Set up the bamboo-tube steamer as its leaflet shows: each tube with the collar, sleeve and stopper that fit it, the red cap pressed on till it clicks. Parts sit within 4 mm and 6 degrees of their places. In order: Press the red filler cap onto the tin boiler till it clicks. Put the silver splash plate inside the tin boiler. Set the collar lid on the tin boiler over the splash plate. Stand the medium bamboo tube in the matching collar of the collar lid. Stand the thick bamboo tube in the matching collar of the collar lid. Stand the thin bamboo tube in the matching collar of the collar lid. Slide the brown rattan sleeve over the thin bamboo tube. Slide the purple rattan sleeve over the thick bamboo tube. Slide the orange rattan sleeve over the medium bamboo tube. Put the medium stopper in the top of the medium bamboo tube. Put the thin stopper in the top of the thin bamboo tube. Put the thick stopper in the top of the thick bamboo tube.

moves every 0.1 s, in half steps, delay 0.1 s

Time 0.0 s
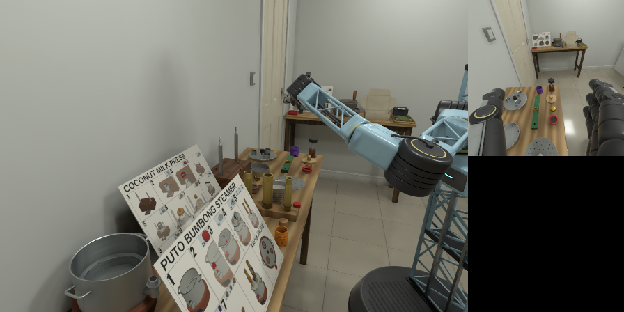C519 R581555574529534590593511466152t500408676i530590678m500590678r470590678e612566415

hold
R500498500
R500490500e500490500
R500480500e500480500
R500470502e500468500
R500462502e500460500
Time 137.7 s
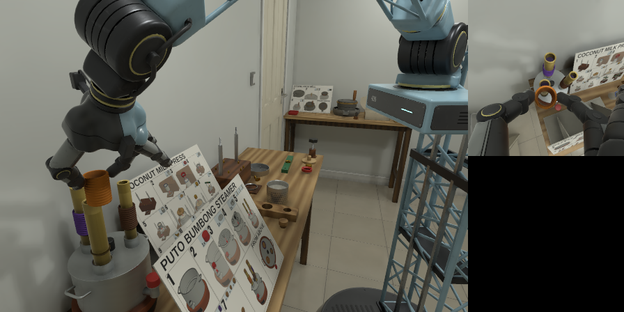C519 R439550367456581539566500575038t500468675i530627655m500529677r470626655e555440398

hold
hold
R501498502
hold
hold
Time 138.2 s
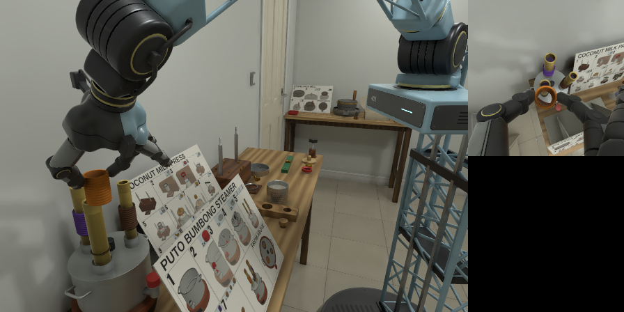C519 R440549367456581539566500575038t500468675i530627655m500529677r470626655e555440398

R501500502
hold
R498500504
R483502514502500499500
R467504526502500496500
R460508530
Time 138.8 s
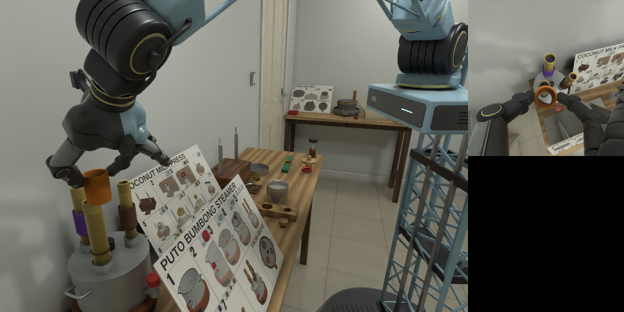C519 R438549368456581539566500575038t500468675i530627655m500529677r470626655e554440398

R466510524501500497500
R483514514
R495518503
R500524500
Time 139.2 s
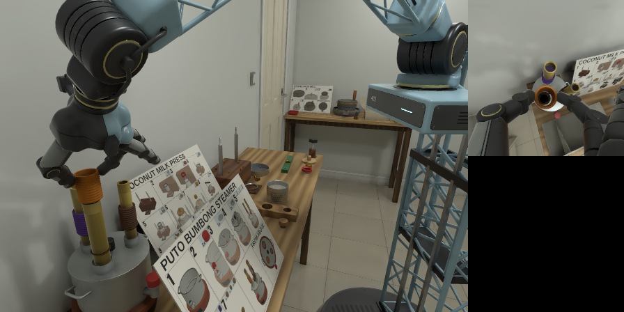C519 R432552373458582540566497575038t500468675i530627655m500529677r470626655e549445401

R500532500
R500546500
R500558500e494532485
R501562502
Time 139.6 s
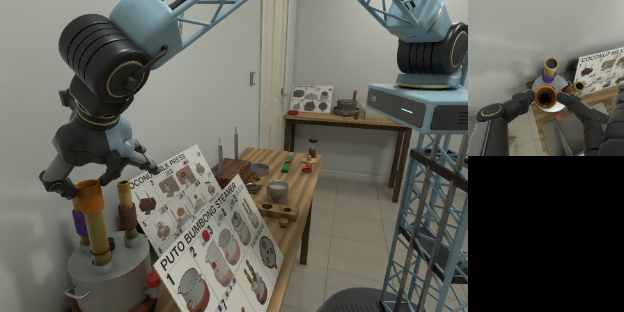C519 R432559373458581540566497575038t500468675i530627655m500529677r470626655e547449400

R503564501
R500562500
R500564500
R500556500
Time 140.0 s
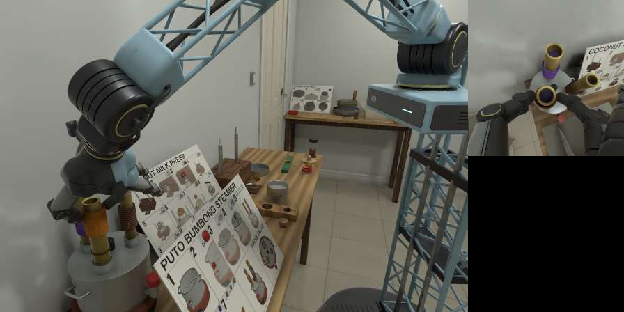C519 R432572373458581540566497575038t500468675i530627655m500529677r470626655e546457398

R500546500
R500524500
hold
hold
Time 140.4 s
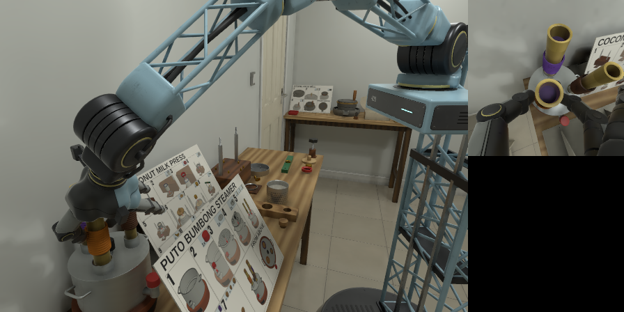C519 R432581373458581540566497575038t500468675i530627655m500529677r470626655e544463397

hold
R501502502t500499501m500494499
R501504502t500499500m500498499
Rm500501500
hold
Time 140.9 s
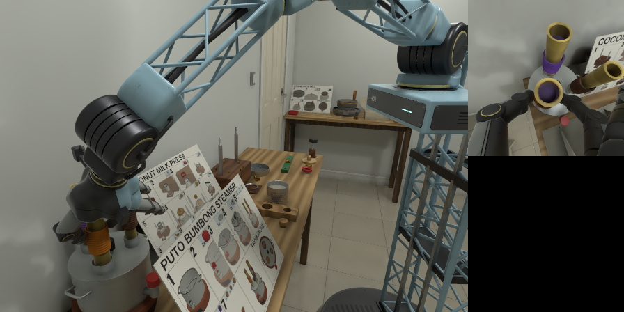C519 R432582373458581540566498575040t500466676i530627655m500530677r470626655e544463397

Rt500500499m500501500
R500494500m500501500
R500476500t500497500m500503500e507484500
R498450501t500492500m500508500e513468501
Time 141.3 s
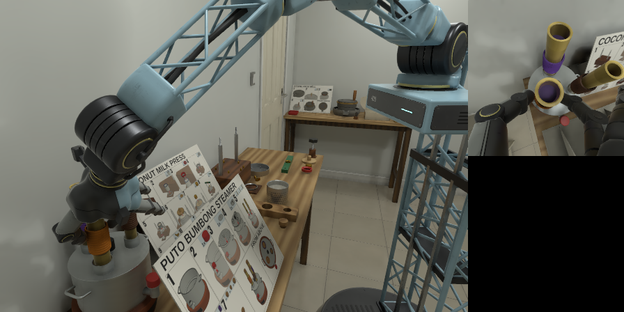C519 R432580373458581540566498575043t500466675i530627655m500532677r470626655e544462397

R500422500t500489501i500499501m500511501r500499501
R501404502t500488501m500512501
R501392502500504500500
R509394506499508498500i500499501r500499501e521440517
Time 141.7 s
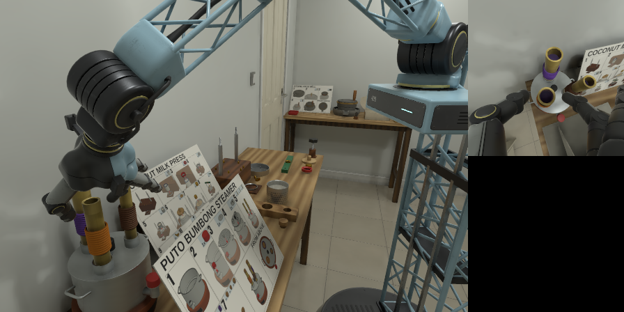C519 R432565373457581540566498575064t500455676i530626656m500543678r470625656e547454398

R540426523499512498500
R574464544499512498500
R593494557499512498500
R595508560499510498500
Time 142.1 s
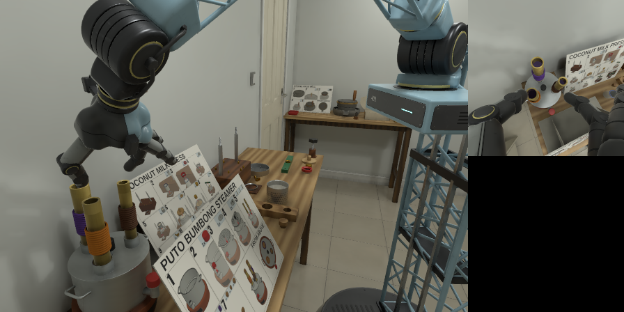C519 R445552381461582542572499570070t500452676i530625657m500545678r470625657e555434403

R594520559499508498500e547438504
R596524558499508498500e549446500
R598524556501508497500
R595524560501508497500
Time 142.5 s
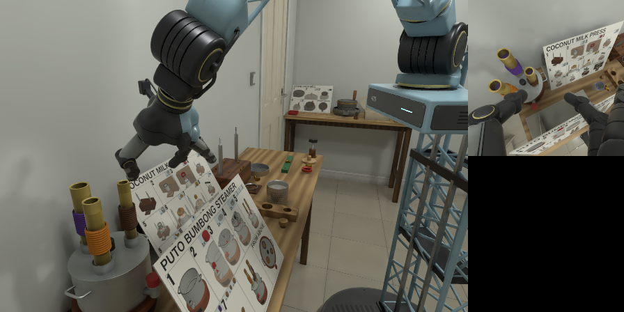C519 R465556393463583543575500566070t500452676i530625657m500545678r470625657e566422404

R591526561499510498500
R592526563499510498500
R591526564501510497500e534472500
R588526568501510497500e532476497
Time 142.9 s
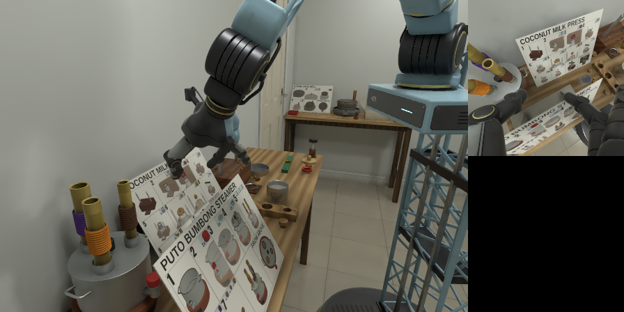C519 R484562406466583544579500561070t500452676i530625657m500545678r470625657e573414405

R585524570501510497500
R582524572499510498500
R580526573499508498500
R578526577499508498500
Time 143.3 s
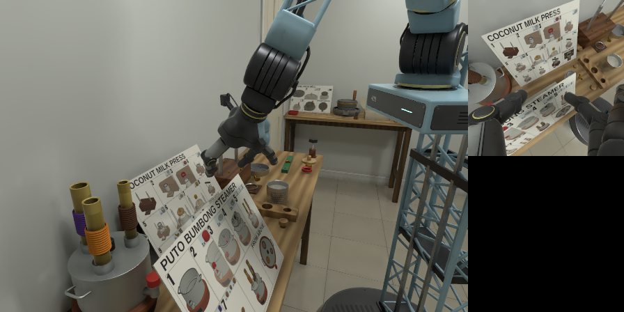C519 R499567419469584545582500557070t500452676i530625657m500545678r470625657e578411405

R578526580499510498500e519492492
R574524582499510498500e518498487
R573524584501508497500e515502483
R569524586501508497500
